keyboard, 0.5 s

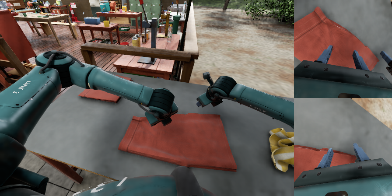R 296 422 447, 15 83 54, 86 -38 33, 65. L 63 416 329, 12 89 43, 88 -29 37, 64. Base. Head 15 42. Camera 1307, 0 67 74, 100 0 0

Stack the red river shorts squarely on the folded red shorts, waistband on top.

R> a39 f12 s19 i6 e13 j9 L> d36 f12 s51 i6 e15 j7
